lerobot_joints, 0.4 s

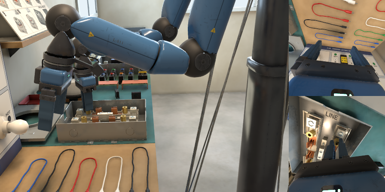R joints -18 18 72 0 -90 168, 520 -73 73, 0 0 -100, 50 -87 0, 16. L joints 11 10 106 0 -101 -11, 526 305 203, 24 5 -97, -1 100 5, 94. Torso joints 845. Base. Camera 303 926 475, 0 -94 -35, -100 1 -3
{"right_j1.pos": -17.9, "right_j2.pos": 17.7, "right_j3.pos": 72.1, "right_j4.pos": 0.0, "right_j5.pos": -89.9, "right_j6.pos": 167.8, "right_grip.pos": 17, "left_j1.pos": 11.4, "left_j2.pos": 9.5, "left_j3.pos": 105.7, "left_j4.pos": 0.0, "left_j5.pos": -101.0, "left_j6.pos": -11.3, "left_grip.pos": 100, "t1.pos": 845.0, "forward.pos": 0.0, "left.pos": 0.0, "turn_left.pos": 0.0}

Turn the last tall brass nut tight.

{"right_j1.pos": -17.9, "right_j2.pos": 17.8, "right_j3.pos": 72.1, "right_j4.pos": 0.0, "right_j5.pos": -90.0, "right_j6.pos": 162.3, "right_grip.pos": 33, "left_j1.pos": 11.4, "left_j2.pos": 9.5, "left_j3.pos": 105.7, "left_j4.pos": 0.0, "left_j5.pos": -101.0, "left_j6.pos": -11.3, "left_grip.pos": 100, "t1.pos": 845.0, "forward.pos": -0.1, "left.pos": -0.2, "turn_left.pos": 0.0}
